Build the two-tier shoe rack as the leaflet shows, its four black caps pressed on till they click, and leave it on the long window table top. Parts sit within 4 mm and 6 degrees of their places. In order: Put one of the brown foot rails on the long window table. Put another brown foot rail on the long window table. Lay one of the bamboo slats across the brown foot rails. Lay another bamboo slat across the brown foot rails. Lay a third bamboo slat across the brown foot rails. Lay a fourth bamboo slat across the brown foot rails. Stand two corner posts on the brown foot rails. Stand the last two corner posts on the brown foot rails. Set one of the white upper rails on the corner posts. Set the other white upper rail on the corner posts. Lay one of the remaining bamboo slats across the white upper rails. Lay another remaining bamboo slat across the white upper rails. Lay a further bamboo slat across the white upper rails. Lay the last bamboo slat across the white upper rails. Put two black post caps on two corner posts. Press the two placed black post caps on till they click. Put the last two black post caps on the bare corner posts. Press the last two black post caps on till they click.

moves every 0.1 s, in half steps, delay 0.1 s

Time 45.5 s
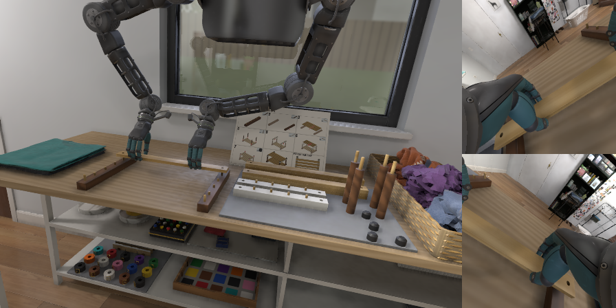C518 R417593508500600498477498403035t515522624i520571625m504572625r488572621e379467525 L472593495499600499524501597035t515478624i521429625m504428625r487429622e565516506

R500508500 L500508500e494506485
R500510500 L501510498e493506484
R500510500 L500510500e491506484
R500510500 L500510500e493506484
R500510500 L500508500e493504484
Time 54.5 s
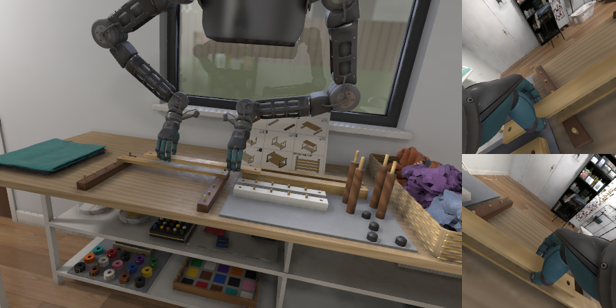C518 R442589498501600499476499403035t515522624i521571625m503572625r487572622e383476526 L502589484499600498523502597035t515478624i521428625m504428625r488428622e596519490

R387502481 L386500483e396518507
R391502483 L389500482e396512502
R401504484 L400504483
R429514488 L429514488
R460522494 L460522494
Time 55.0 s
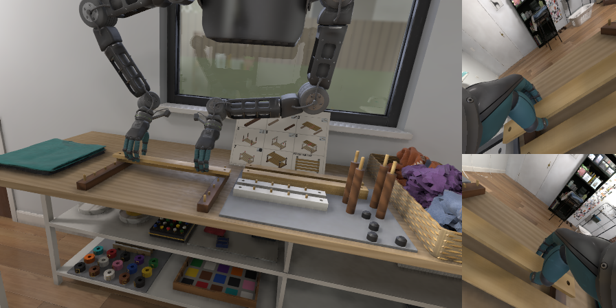C518 R417589494501600499476499403035t515522624i521571625m503572625r487572622e378464523 L478589480499600499523502597035t515478624i521428625m504428625r488428622e575521491

R488518498 L488518498
Lt501479495m501507498r500504499
hold
R502500501
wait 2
R500502500 L500502500
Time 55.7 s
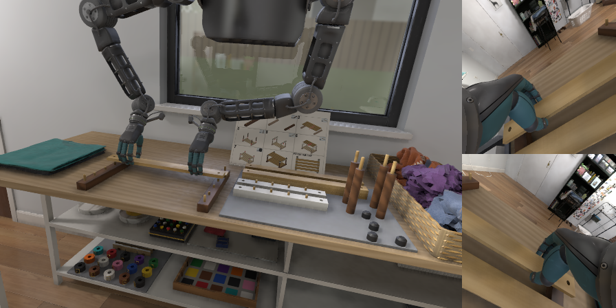C518 R414592494501600498476499403035t515522624i521571625m503572625r487572622e378464523 L475592479499600499523502597035t515478624i521428625m504428625r487428622e569521491

R502504501 L500504500
R501506503 L500506500
R501506503 L500504500
R501508503 L501506503
R500508500 L502508501
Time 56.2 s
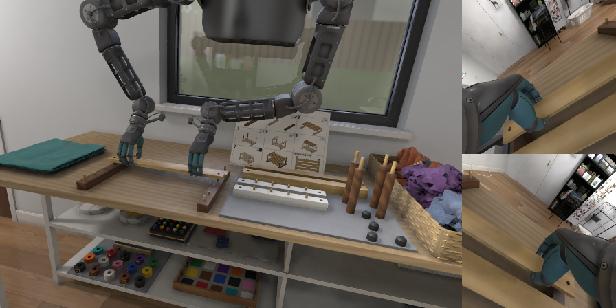C518 R414594494501600498476499403035t515522624i521571625m503572625r487572622e378465523 L475593479499600499523502597035t515478624i521428625m504428625r487428622e568521491

R500510500t501522494m501493498r501496499 L500510500
R498510499 L498510499
R500510500 L500510500
R500508500 L500510500e493502487
R500510500 L500510500e493502480
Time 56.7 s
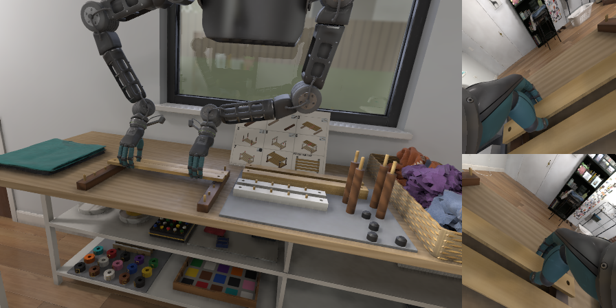C518 R414596494501600498476499403035t515522624i521571625m504572625r488572622e379468523 L475596480499600499523501597035t515478624i521428625m504428625r487428622e568521491

R500510500 L498510499e493502480
R500508500 Le495502488
L500504500
hold
R502500501 L500500500
hold
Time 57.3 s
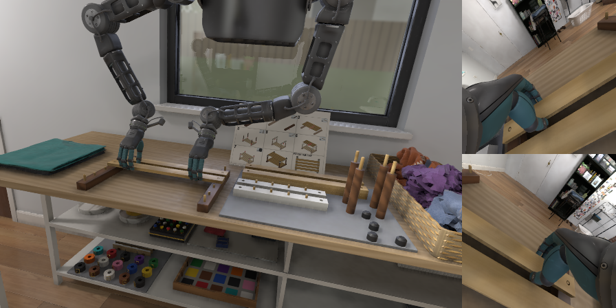C518 R414598494501600498476499403035t515522624i521571625m504572625r488572622e379469523 L475597479499600499523502597035t515478624i521428625m504428625r487428621e567522487

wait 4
Rt500513497i499493499m500496499r500498499 L502500501t501487497i500507498m500504499r500502500
Rt500502500i500499500m500499500r500499500 Lt500498500i500501500m500501500r500501500
Rt500498500i500502500m500502500r500502500 Lt500502500i500498500m500498500r500498500
Rt500497500i500503500m500503500r500504500 L500500500t500503500i500496500m500496500r500496500
Rm500503500r500503500
Li500499500m500499500
R504494500 L504492500t500501500
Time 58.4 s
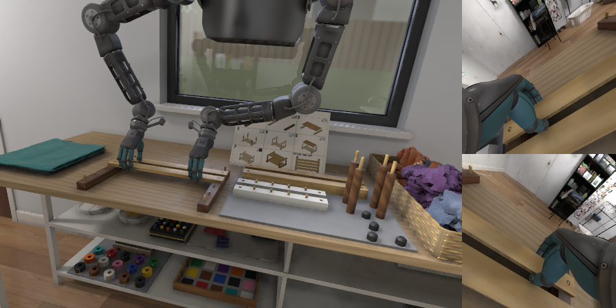C518 R414598494501600498476499403040t515519624i521575625m504575625r488576622e379469523 L475597479499600499523501597042t515481624i521424625m504424625r487424622e567522487

R513474501t500498500 L513476501
R535462499 L534466500t500501500
R568470496r500501500 L564472499
R599484495 L593482497i500499500
R613492494 L608490495e602492485
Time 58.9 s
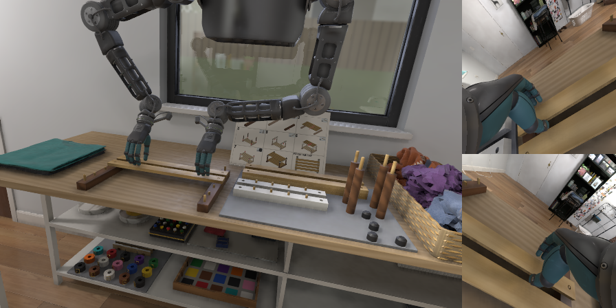C518 R424592494501600498476499403042t515518624i521575625m504576625r488576622e379468523 L484592479499600499523501597042t515482624i521425625m504425625r487424622e575522487

R612494495i500501500 L608494495e599486482
R610496495500498500500 L605496496e596480482
R612496495 L607496497501500498500e596474484
R610496495 L607496497e594468483
R610496495 L607496497e590462481
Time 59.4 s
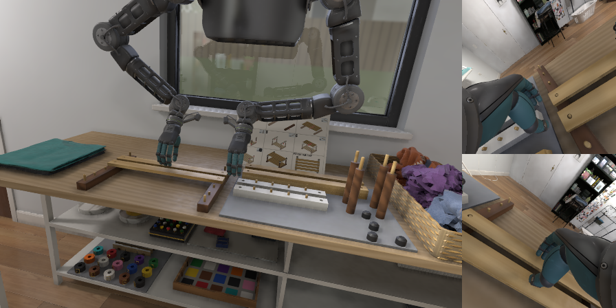C518 R455590493501600499477499403043t515518624i521576625m504576625r488576622e389486526 L514590478499600499523501597043t515482624i521424625m504425625r487424622e606516482

R612496495 L608496498e589458480
R612496495 L607496497e584452480
R612496495 L607496497e581448478
R610496495 L607496497
R612496495e582560500 L608498495
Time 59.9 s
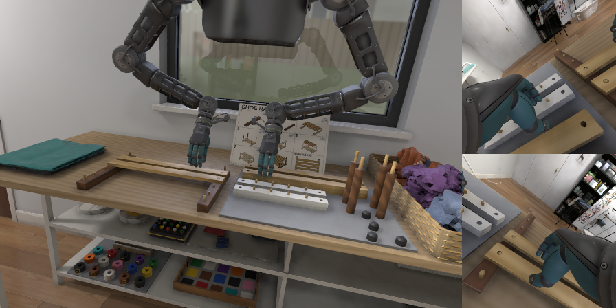C518 R484589491501600499477499403043t515518624i521576625m504576625r488577622e406503528 L541588478499600499524501597043t515482624i521424625m504425625r487424622e627504477

R610496495e588554498 L608498495
R610496495e592550498 L606498494
R610496495e596544500 L607496497
R612494495e599538498 L607496497
R612494495500500500500e600532496 L607496497
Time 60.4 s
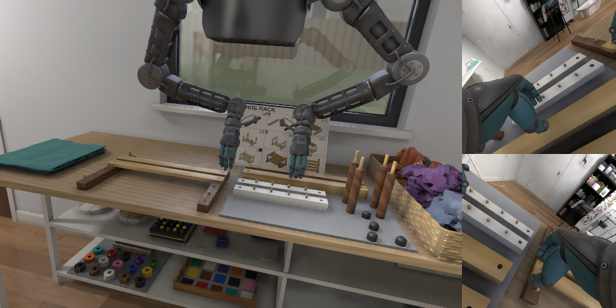C518 R510588490501600499477499403043t515518624i521576625m504576625r488577622e425514528 L566588477499600499524501597043t515482624i521424625m504425625r487424622e640490472

R611496497e604524493 L606498494
R608496495e602518492 L605498496
R601496494e598510492 L599496498
R590496495e587504491 L585496499
R567496498e566500493 L563498498
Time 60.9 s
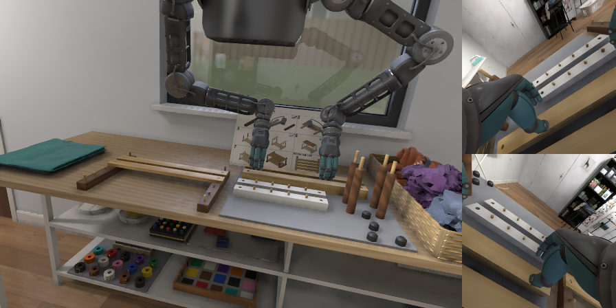C518 R539587489500600498476499403043t515518624i521576625m504576625r488577622e456520526 L594587476499600499524501597043t515482624i521424625m504425625r487424622e650471466

R542498498 L539500496
R518500501 L517500498
R504500500 L504500500
hold
hold
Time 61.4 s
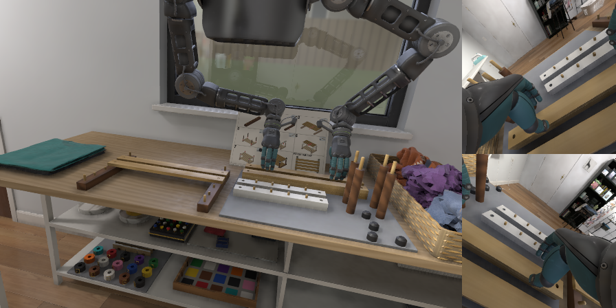C518 R545587489501600499476499403043t515518624i521576625m504576625r488577622e461519525 L599587476499600499524501597043t515482624i521424625m504425625r487424622e651469466

hold
R500522500t500498500i500502500m500502500r500502500 L500520500t500502500i500498500m500498500r500498500
R500542500 L498540499
R498550499 L498548499
R499540497 L499540497
R500524500 L500524500
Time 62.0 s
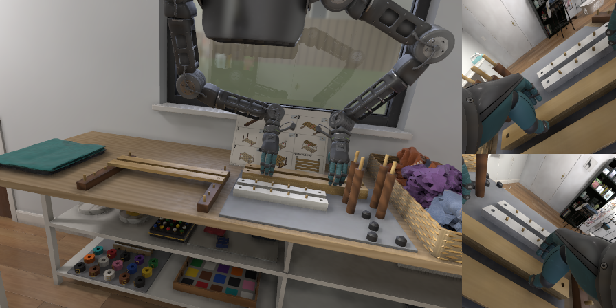C518 R545593489501600499476499403046t515516624i521577625m504578625r488578622e463520524 L599593476499600499524501597046t515484624i521422625m504423625r487422622e649474467

R502508501500500500500
hold
hold
Rt500505500i500495500m500495500r500495500 Lt501494500i500505500m500505500r500505500
L500500500
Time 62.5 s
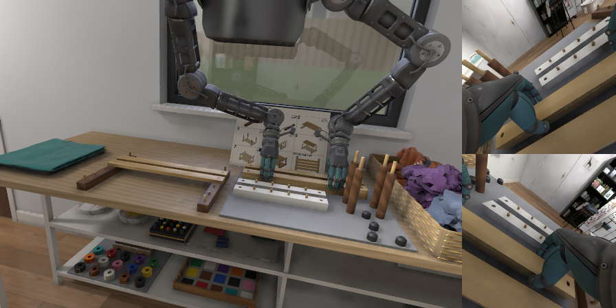C518 R545596489500600498476499403046t515516624i521577625m504578625r488578622e464520524 L599596476499600499524501597046t515484624i521422625m504423625r487422622e648476468

Rt500505500i500495500m500495500r500495500 Lt500495500i500505500m500505500r500505500
Rt500504500i500496500m500495500r500495500 Lt500501500i500504500m500505500r500505500
Rt500499500i501500500m500499500r500494500 Lt500499500i499500500m499500500r500505500
Rt501508498i500497499m500499499r500496500 Lt501490498i499503499m500501499
Rt502517496i500493498m500497498r500498499 Lt501481496i500507499m500502499r500502499
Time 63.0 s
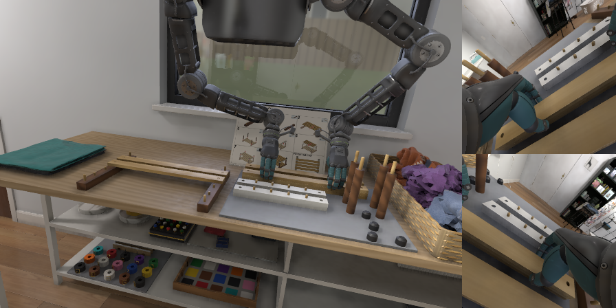C518 R545596489500600499477499403038t515519624i521572625m504572626r488571622e464520524 L599596476499600499524501597038t515481625i521428625m504428625r487429622e648476468

Rt502523495i499489498m500495498r500496499 Lt502477494i500511497m500506498r501504499
Rt502521495 Lt502479495i500510498
Ri500489498m500493499 Lt502479495i500512497m500507498
Lr500505499
hold
R497498501t501521495 L497498501i499511498
R485482503 L486482504
R468464508 L468464508
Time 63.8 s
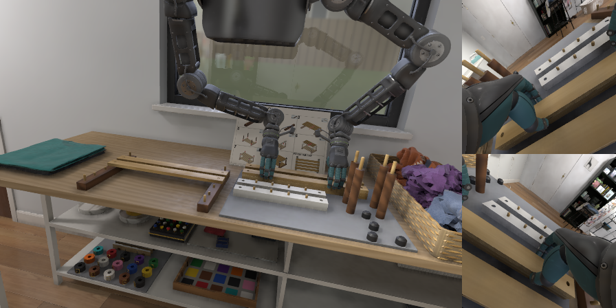C518 R545596489500600498477499403035t515521624i521571625m504571625r487571622e464520524 L599596476500600499524501597035t515479624i521429625m504429625r487429622e648476468

R436462517e429500518 L436460517
R408470522e404496518 L408470522
R386482517e391488515 L386482520
R383490509e391480511 L384490512
R384496503e391476506 L384494503
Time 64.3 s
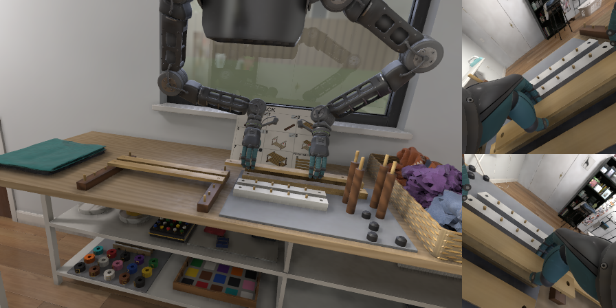C518 R524588493501600499477499403035t515521624i521571625m504571625r487571622e444519528 L579588480500600499524501597035t515479624i521429625m504429625r487429622e646480470

R384498500e396470502 L385496498
R383498497e398462499 L382498494
R383498493e402456496 L384498491
R385500489e405452494 L385500489
R385502485e412446490 L384500486
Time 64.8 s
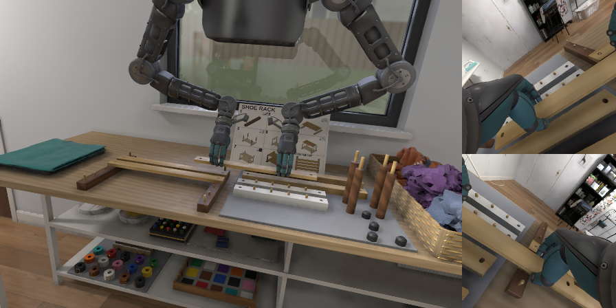C518 R495588492501600499477499403035t515521624i521571625m504571625r487571622e417510528 L549587479500600499524501597035t515479624i521429625m504429625r487429622e634497476

R386502483e417440489 L384502482e422562509
R386502483e422436489 L384502482e417558509
R385500485e427434487 L385500485e412554511
R385500485502502501500 L384500486500500500500e409548512
R385502485 L383500484e404544509
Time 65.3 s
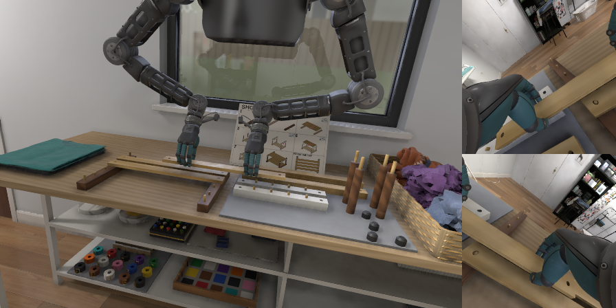C518 R465588488500600499477499403035t515521624i521571625m504571625r487571622e395494525 L520588475500600499524501597035t515479624i521429625m504429625r487429622e614513480

R386502483 L384500482
R385502485 L385500485
R385500485 L385500485
R384500482 L386500483e393516500
R386500483 L386500483e391510495
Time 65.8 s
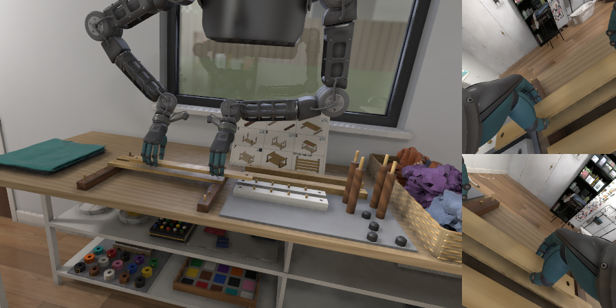C518 R436589484500600499476499403035t514521624i521571625m504571625r487571622e382475523 L490588470500600499524501597035t515479624i521429625m504429625r487429622e588522482

R390502485 L391500483
R399506488 L400504486e399496488
R430516491 L430514491e422494475
R459522491 L461522492e451494477
R488518498 L488518498
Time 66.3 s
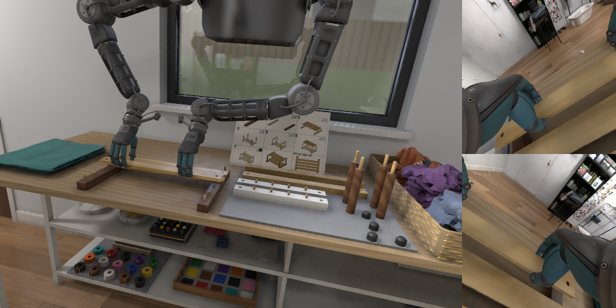C518 R412591480500600499476499403035t515521624i521571625m504571625r487571622e377463521 L466590467500600499524501597035t515479624i521429625m504429625r487429622e562522479

R497508501
hold
R500500500 L501500498
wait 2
R500502500 L500502500
R500504500 L500506500
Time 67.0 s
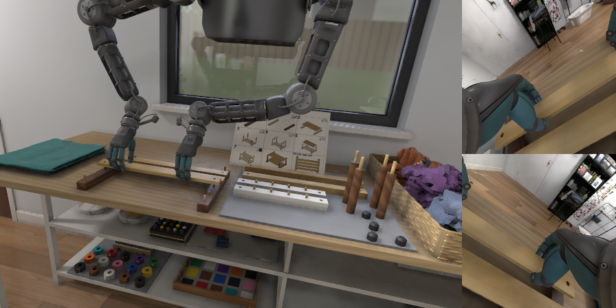C518 R411593480500600499476499403035t515521624i521571625m504571625r487571622e377465521 L465592467500600499524501597035t515479624i521429625m504429625r487429622e560522478

R499508502 L500508500
R499508502 L500510500
R499510502 L500510500t501478495m501506499
R500510500 L500510500
R500510500 L501510498
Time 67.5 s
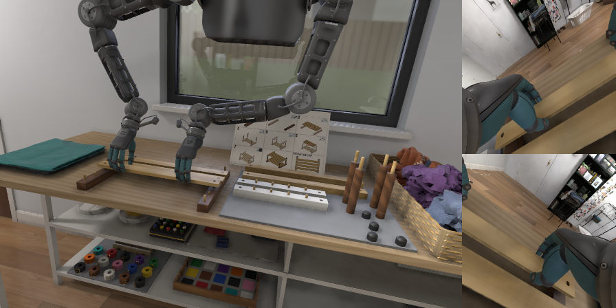C518 R411594480500600499476499403035t515521624i521571625m504571625r487571622e378466521 L465594467500600499524501597035t515479624i521429625m504429625r487429622e559522478

R500510500 L501510498
R500512500 L500510500
R500510500 L500510500
R499508502 L500508500
L500504500
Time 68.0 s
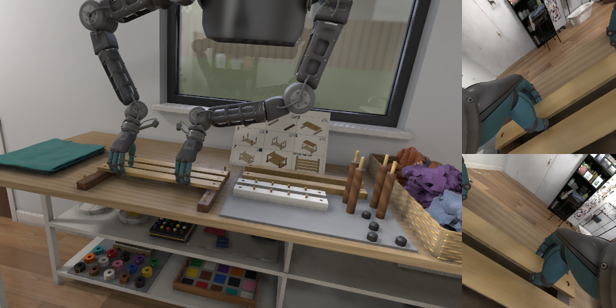C518 R411597480500600499476499403035t515521624i521571625m504571625r487571622e379469521 L465597467500600499524501597035t515479624i521429625m505429625r487429622e558521478

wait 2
R500500500500500500500t501516497i499492498m500495498 Lt500483496i500508498m500504499r500504499
Rt500505499i500497499m500498499r500499500 Lt500494499i500503499m500501499r500501500
Rt500499500i500501500m500501500r500501500 Lt500501500i500499500m500499500r500499500
Rt500497500i500503500m500503500r500504500 Lt500503500i500497500m500497500r500497500
Ri500503500m500504500 Lt500503500i500496500m500496500r500496500
hold
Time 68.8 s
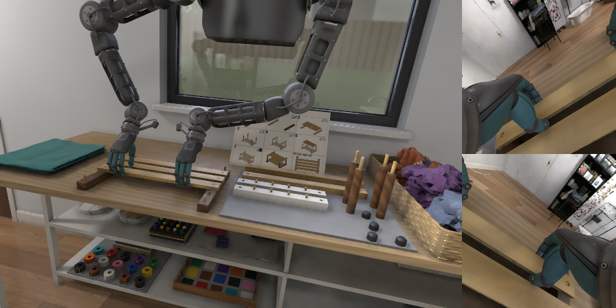C518 R411598480500600499476499403039t515519624i521573625m504573625r487574622e379469521 L465598467500600499524501597040t515481624i521427625m505426625r487427622e558521478

R502498501t500498500m500501500 L502496501i500499500
R511480501 L512480502
R527464506 L527464506
R556466510m500501500r500502500 L560468510r500499500
R587480516t500501500i500501500 L590480515
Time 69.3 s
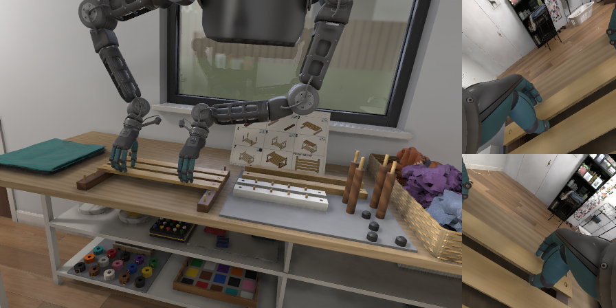C518 R414593481500600499476499403043t515517624i521574625m504575625r487575622e378467521 L469593467500600499523501597043t515483624i521425625m505424625r487424622e562522478

R608492519 L613492519i500499500e607504493
R610496520 L616494518t500499500
R607496518e528558504 L613496519
R610496520 L612498521
R608498519 L613498519
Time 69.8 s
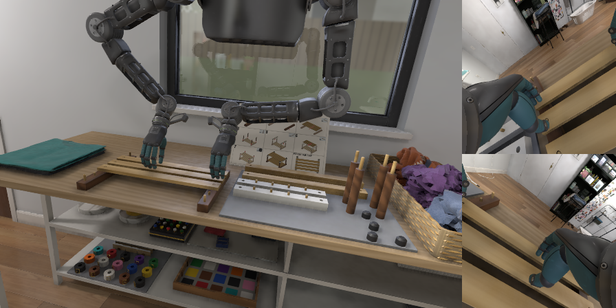C518 R441591486500600499476499403043t515518624i521575625m504576625r487577622e383476523 L497590472500600499524501597043t515482624i521424625m505424625r487424622e588522478

R608496519 L612498516e597470490
R608496519 L614496517e594464488
R608496519 L611496518e589458487
R610498520 L613498519e587452491
R610496520 L613498519e581448490
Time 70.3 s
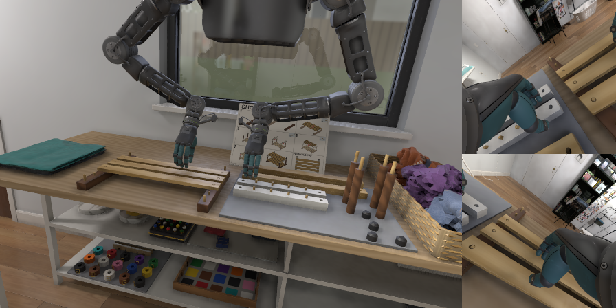C518 R468590491500600499476499403043t515518624i521575625m504576625r487577622e395493526 L526589477500600499524501597043t515482624i521424625m505424625r487424622e613514476

R608496519 L614498517e579444489
R608496520 L613496519e572440489
R608496520 L611498518e566440488
R608496519 L613496519e560438487
R608498519 L613498519
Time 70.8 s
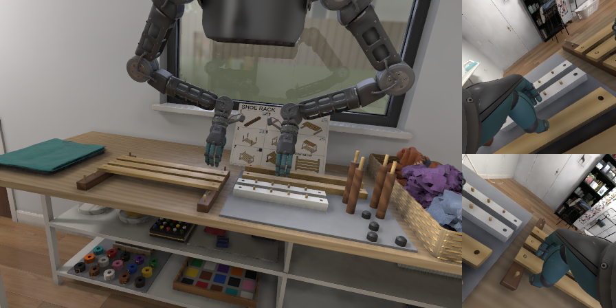C518 R496589496500600499476499403043t515518624i521575625m504576625r487577622e414508530 L554589481500600499524501597043t515482624i521424625m505424625r487424622e632499473

R608496519 L614496517
R608496520e596528505 L614498517
R608496520e598524501 L613498519
R608496519498500499500 L611498518
R608496519 L611496518
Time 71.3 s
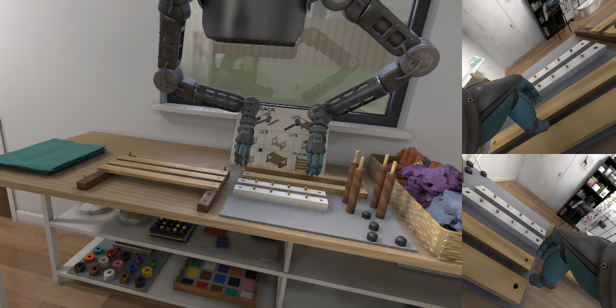C518 R524588501500600499476499403043t515518624i521575625m504576625r487577622e439516532 L583588486499600499524501597043t515482624i521424625m505424625r487424622e644483470

R601496519 L608496519
R592496516 L599498516
R570498514 L576498512
R550498509 L551498507
R523498504 L526498503
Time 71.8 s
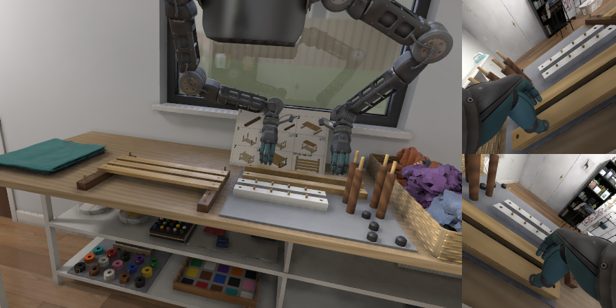C518 R547587505500600498476498403043t515518624i521575625m504576625r487577622e463517533 L607587490499600499524501597043t515482624i521424625m505424625r487424622e650472468

L508500502
R500500500
hold
R500504500t500498500i500502500m500502500r500502500 L500504500t500502500i500498500m499498500r500498500
R500522500e502504488 L498520499
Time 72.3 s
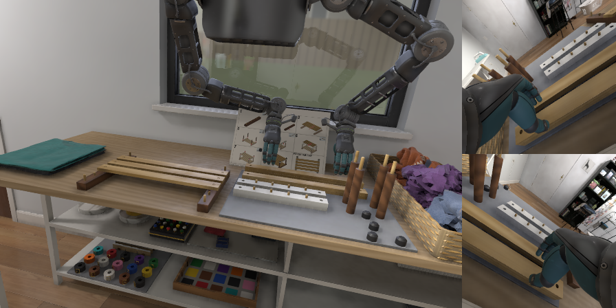C518 R549587505500600498476498403043t515518624i521575625m504576625r487577622e466516533 L609587491500600499524501597043t515482624i521424625m505424625r487424622e650471468

R498540499 L496540498497500501500
R499546497 L496546498
R498540499503500499500 L500540500
R501524498 L500524500
R501510498
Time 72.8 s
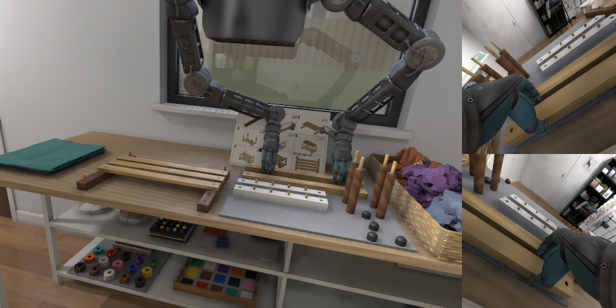C518 R549596505500600499476499403046t515516624i521577625m504578625r487579622e468517531 L609596491499600498524503597047t515484624i521422625m504422625r487422622e648477471

L500500500
hold
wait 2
Rt500505500i500496500m500495500r500494500 Lt500494500i500504500m500505500r500506500
hold
Rt500505500i500496500m500495500r500494500 Li500504500m500505500r500506500
